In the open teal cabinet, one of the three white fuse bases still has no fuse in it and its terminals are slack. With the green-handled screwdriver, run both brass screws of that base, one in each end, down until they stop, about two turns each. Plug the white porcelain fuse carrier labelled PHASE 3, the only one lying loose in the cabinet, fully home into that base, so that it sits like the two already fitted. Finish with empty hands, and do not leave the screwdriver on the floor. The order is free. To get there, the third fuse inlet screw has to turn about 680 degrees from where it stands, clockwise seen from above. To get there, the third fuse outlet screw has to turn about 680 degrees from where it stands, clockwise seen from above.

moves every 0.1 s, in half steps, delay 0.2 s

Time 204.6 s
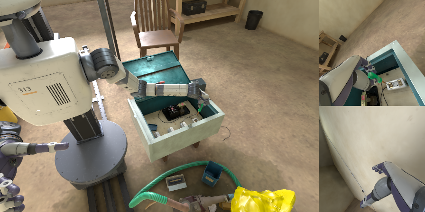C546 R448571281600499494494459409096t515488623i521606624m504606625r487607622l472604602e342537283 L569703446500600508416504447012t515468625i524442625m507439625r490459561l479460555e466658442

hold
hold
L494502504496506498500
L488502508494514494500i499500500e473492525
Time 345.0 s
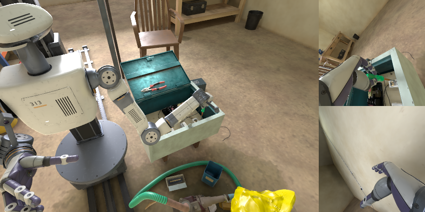C546 R448583281600499494494459409096t515488623i521606624m504606625r487607622l472604602e341550284 L570689433494597524429513431009t515467624i523446624m507440626r490457556l478459551e486673371

R500466500e504464496 L500466500e498460502
R500478500e508472494 L500478500e496468502
hold
R500502500
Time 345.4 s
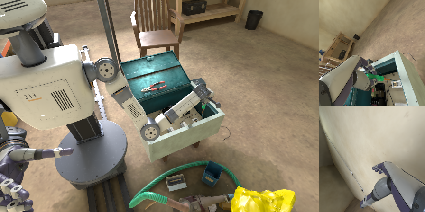C546 R448576281600499494494459409096t515488623i521606624m504606625r487607622l472604602e341543284 L570682433493597524429513431009t515467624i523446624m507440626r490457556l478459551e485666371

hold
hold
hold
L500504500500490500500
L500510500500476498500
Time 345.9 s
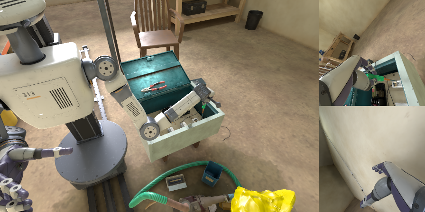C546 R448576281600499494494459409096t515488623i521606624m504606625r487607622l472604602e342542283 L570682433493597524429513431009t515467624i523446624m507440626r490457556l478459551e485664371

L502520500498456498500
L502524500498438498500
L502528500498432498500
L502528500500430496500
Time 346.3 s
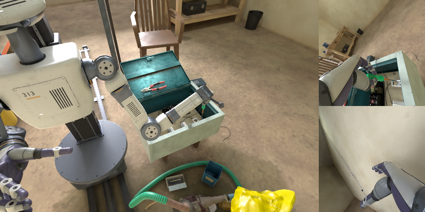C546 R448576281600499494494459409096t515488623i521606624m504606625r487607622l472604602e342542283 L570685433489597521447513416009t515467624i523446624m507440626r490457556l478459551e490660368

L500530500500430496500
L502528498500430496500
L502528498502430496500
L504528498502428496500
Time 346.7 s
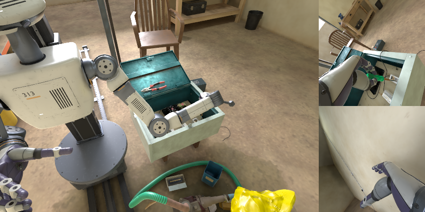C546 R448576281600499494494459409096t515488623i521606624m504606625r487607622l472604602e342542283 L570691433483598514494513401009t515467624i523446624m507440626r490457556l478459551e500652371

L504530498500428496500
L506528498500432496500
L506522496500448498500
L504514498500466498500
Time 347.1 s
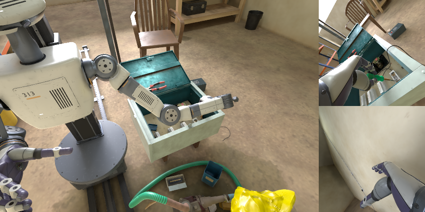C546 R448576281600499494494459409096t515488623i521606624m504606625r487607622l472604602e342542283 L570697432480598506544514411009t515467624i523446624m507440626r490457556l478459551e514641382

L500510498500484500500
L500510500500494500500
hold
hold
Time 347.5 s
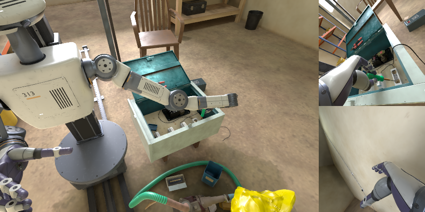C546 R448576281600499494494459409096t515488623i521606624m504606625r487607622l472604602e342542283 L571700432480598502562514423009t515467624i523446624m507440626r490457556l478459551e518636390

hold
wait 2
L500500498
hold
L502500498
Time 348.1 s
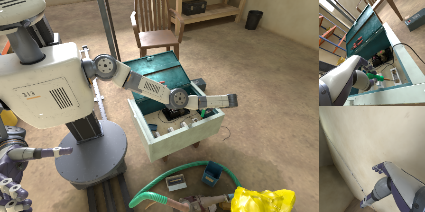C546 R448576281600499494494459409096t515488623i521606624m504606625r487607622l472604602e342542283 L571701432480598502562514423009t515467624i523446624m507440626r490457556l478459551e518635391

hold
hold
hold
L498500502
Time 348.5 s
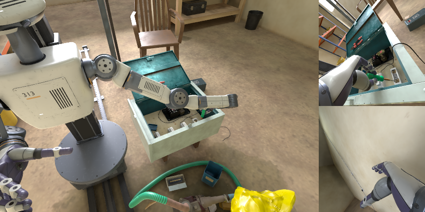C546 R448576281600499494494459409096t515488623i521606624m504606625r487607622l472604602e342542283 L571701431480598502562514423009t515467624i523446624m507440626r490457556l478459551e518635391

L498502502
hold
hold
hold
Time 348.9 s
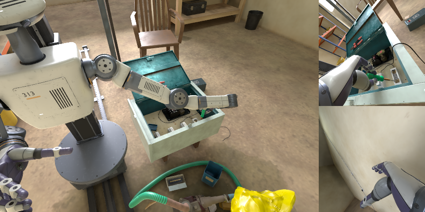C546 R448576281600499494494459409096t515488623i521606624m504606625r487607622l472604602e342542283 L571701431480598502562514423009t515467624i523446624m507440626r490457556l478459551e518635391

L500502500
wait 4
L500502502
L500506504
L500508502
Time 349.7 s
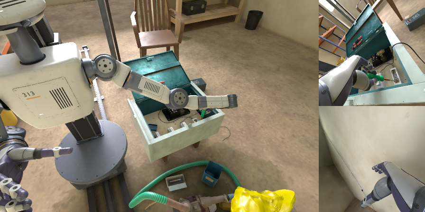C546 R448576281600499494494459409096t515488623i521606624m504606625r487607622l472604602e342542283 L571701431480598502562514423009t515467624i523446624m507440626r490457556l478459551e518635392

L500506502
hold
hold
hold
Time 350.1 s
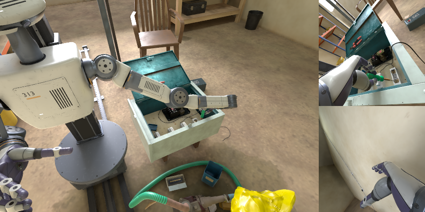C546 R448576281600499494494459409096t515488623i521606624m504606625r487607622l472604602e342542283 L571703432480598502562514423009t515467624i523446624m507440626r490457556l478459551e519635393

hold
L502502500
L502504500
hold
L500502500
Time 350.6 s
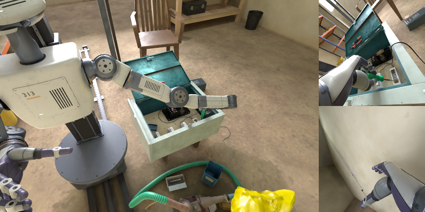C546 R448576281600499494494459409096t515488623i521606624m504606625r487607622l472604602e342542283 L571703432480598502562514423009t515467624i523446624m507440626r490457556l478459551e519634394

hold
L500502500
hold
hold
hold
L498500498
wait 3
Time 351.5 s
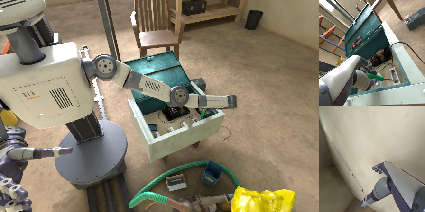C546 R448576281600499494494459409096t515488623i521606624m504606625r487607622l472604602e342542283 L571703432480598502562514423009t515467624i523446624m507440626r490457556l478459551e519634394

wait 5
L500500498
L498500498
L498500496
hold
L500500498
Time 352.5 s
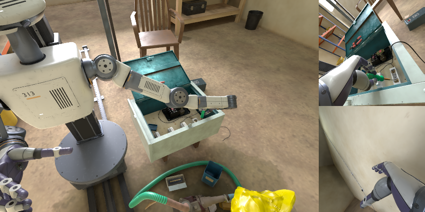C546 R448576281600499494494459409096t515488623i521606624m504606625r487607622l472604602e342542283 L571703431480598502562514423009t515467624i523446624m507440626r490457556l478459551e518635393

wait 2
L500496500
L500494502
L500494506496500500500
L502496510494500502500
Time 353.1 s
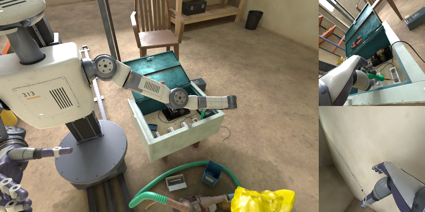C546 R448576281600499494494459409096t515488623i521606624m504606625r487607622l472604602e342542283 L571703431480598502562514423009t515467624i523446624m507440626r490457556l478459551e518635392

hold
L500500504
hold
L500502500
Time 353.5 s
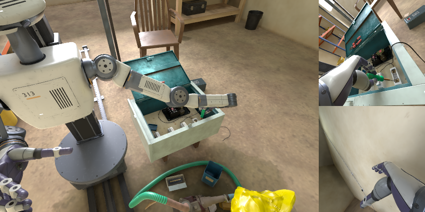C546 R448576281600499494494459409096t515488623i521606624m504606625r487607622l472604602e342542283 L571702432480598499562512422009t515467624i523446624m507440626r490457556l478459551e519634394

hold
hold
hold
L502498502
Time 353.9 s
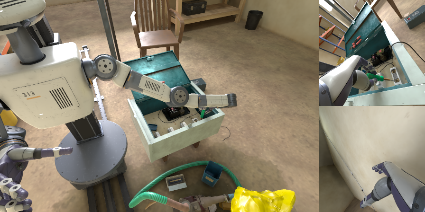C546 R448576281600499494494459409096t515488623i521606624m504606625r487607622l472604602e342542283 L571703432480598499562512422009t515467624i523446624m507440626r490457556l478459551e519634394

L504498504
hold
L502500500
hold
hold
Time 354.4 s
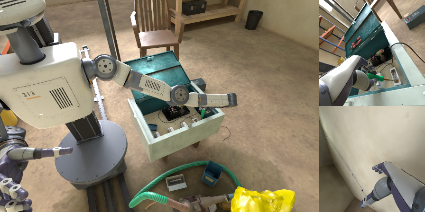C546 R448576281600499494494459409096t515488623i521606624m504606625r487607622l472604602e342542283 L571702433480598499562512422009t515467624i523446624m507440626r490457556l478459551e519633396

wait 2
L500502500
hold
L500502500
L500502500
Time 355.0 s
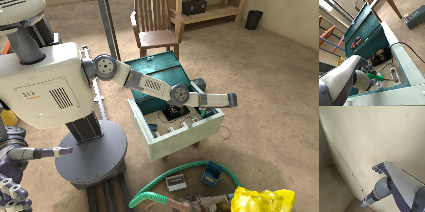C546 R448576281600499494494459409096t515488623i521606624m504606625r487607622l472604602e342542283 L571703433480598499562512422009t515467624i523446624m507440626r490457556l478459551e520633396

L500502500
hold
L500502500
hold
hold
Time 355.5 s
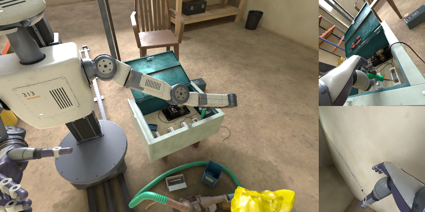C546 R448576281600499494494459409096t515488623i521606624m504606625r487607622l472604602e342542283 L571703433480598499562512422009t515467624i523446624m507440626r490457556l478459551e520633397

L500498500
L500496500
L500496500
L500496502
hold
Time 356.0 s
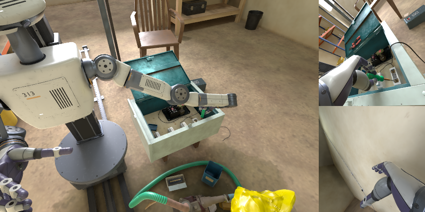C546 R448576281600499494494459409096t515488623i521606624m504606625r487607622l472604602e342542283 L571703433480598499562512422009t515467624i523446624m507440626r490457556l478459551e520633396

L500502500
L500502500
hold
hold
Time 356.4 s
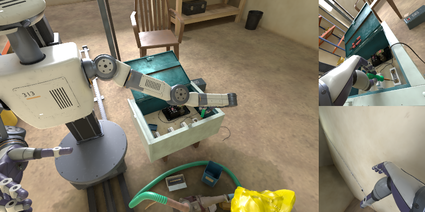C546 R448576281600499494494459409096t515488623i521606624m504606625r487607622l472604602e342542283 L571703433480598499562512422009t515467624i523446624m507440626r490457556l478459551e520633396

L500500500
hold
L500502500
hold
L500502500
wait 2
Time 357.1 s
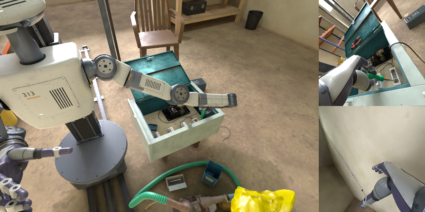C546 R448576281600499494494459409096t515488623i521606624m504606625r487607622l472604602e342542283 L571703433480598499562512422009t515467624i523446624m507440626r490457556l478459551e520633397

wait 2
L500502500500510500500
L500502500498522500500
L498502498498540502500
L496502500500556502500e444566418
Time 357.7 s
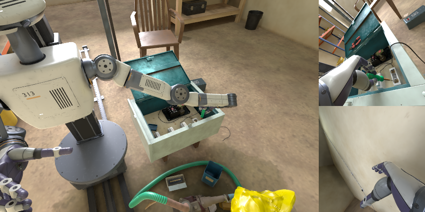C546 R448576281600499494494459409096t515488623i521606624m504606625r487607622l472604602e342542283 L571703433480598500560512421009t515467624i523446624m507440626r490457556l478459551e519634395

L494502498502566502500
L494502498502568502500
L496502500502566502500
L496502500502566500500
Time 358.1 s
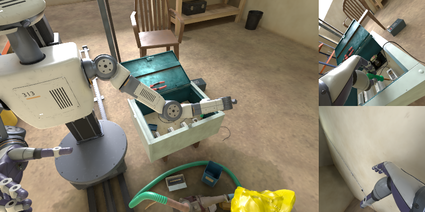C546 R448576281600499494494459409096t515488623i521606624m504606625r487607622l472604602e342542283 L571703433480598507523512403009t515467624i523446624m507440626r490457556l478459551e505650377

L496502500502566500500
L496502500502564502500
L496502500502564502500
L496502500502566500500
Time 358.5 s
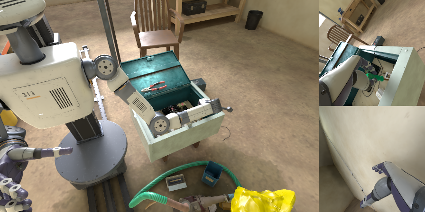C546 R448576281600499494494459409096t515488623i521606624m504606625r487607622l472604602e342542283 L570703434485597517476513404009t515467624i523446624m507440626r490457556l478459551e492660371

L494502502500566500500
L494502502502564502500
L494502502502564502500
L496502502502566500500
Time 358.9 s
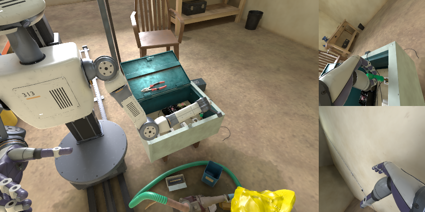C546 R448576281600499494494459409096t515488623i521606624m504606625r487607622l472604602e342542283 L569703434493597523435513425009t515467624i523446624m507440626r490457556l478459551e479668373

L496502504500566500500
L494502502500562500500
L496502502500550500500
L496502502500534500500
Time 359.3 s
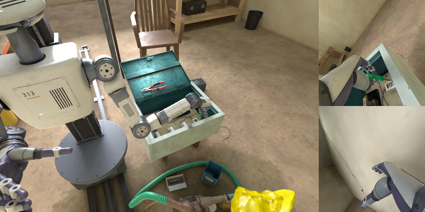C546 R448576281600499494494459409096t515488623i521606624m504606625r487607622l472604602e342542283 L569703434502597525410513458009t515467624i523446624m507440626r490457556l478459551e471673381

L500502502500516500500
hold
L500502500
L500502500498500500500
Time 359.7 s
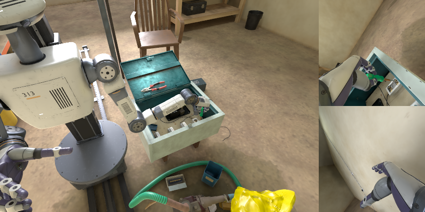C546 R448576281600499494494459409096t515488623i521606624m504606625r487607622l472604602e342542283 L569703435509597525403513482009t515467624i523446624m507440626r490457556l478459551e466676392

hold
hold
L498502500500506500500
L498502500500514500500
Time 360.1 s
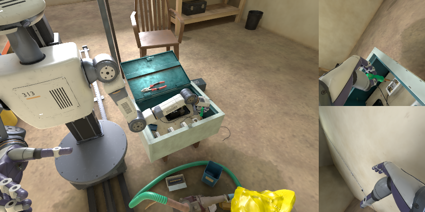C546 R448576281600499494494459409096t515488623i521606624m504606625r487607622l472604602e342542283 L569703435509597524402514483009t515467624i523446624m507440626r490457556l478459551e466676392

L498502502500526500500
L500502504500534500500
L498502504500538500500
L498502504500540500500
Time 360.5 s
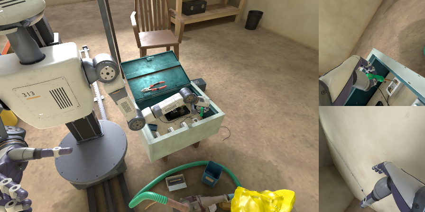C546 R448576281600499494494459409096t515488623i521606624m504606625r487607622l472604602e342542283 L568703435511597523401514492009t515467624i523446624m507440626r490457556l478459551e464677397

L498502504500542500500e492494564
L500502506500540500500
L500502506500540500500
L500502504500540500500
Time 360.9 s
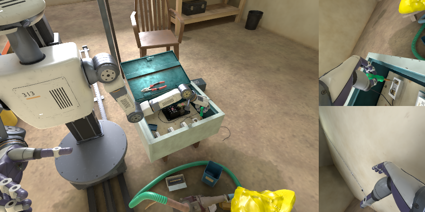C546 R448576281600499494494459409096t515488623i521606624m504606625r487607622l472604602e342542283 L568703435518596519404513524009t515467624i523446624m507440626r490457556l478459551e461676413

L500504504500540500500
L500502504500538500500
L500502504500530500500
L500502502500520500500
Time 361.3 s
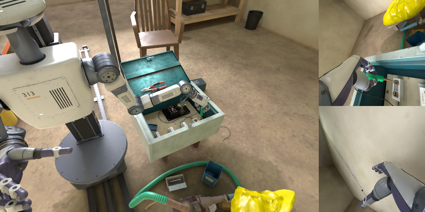C546 R448576281600499494494459409096t515488623i521606624m504606625r487607622l472604602e342542283 L568703436522596515413513547009t515467624i523446624m507440626r490457556l478459551e461673423

L500502500500510500500
hold
hold
L500502498498482500500
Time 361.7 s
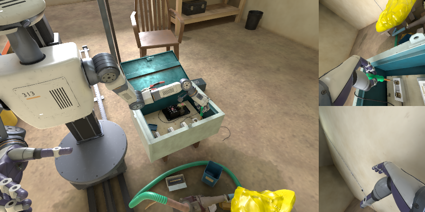C546 R448576281600499494494459409096t515488623i521606624m504606625r487607622l472604602e342542283 L568703436524596511422513561009t515467624i523446624m507440626r490457556l478459551e462671428

L500502498498466500500e489520456
L498504496498458500500
L498504496500456498500
L498504496500454498500
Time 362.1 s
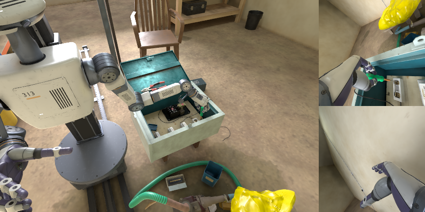C546 R448576281600499494494459409096t515488623i521606624m504606625r487607622l472604602e342542283 L568703436523596514413513548009t515467624i523446624m507440626r490457556l478459551e460674422

L500504496500454498500
L500502496500456500500
L502504494500458500500
L512504492502472506500
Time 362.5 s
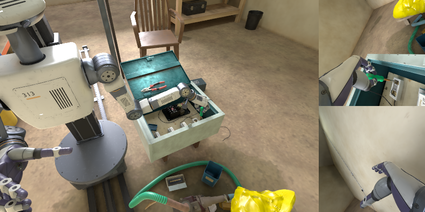C546 R448576281600499494494459409096t515488623i521606624m504606625r487607622l472604602e342542283 L568703435519596520403515519009t515467624i523446624m507440626r490457556l478459551e460677408

L522502491506488512500e541492471
L526504491508498516500
L528504487508500516500
L528504489507500518500
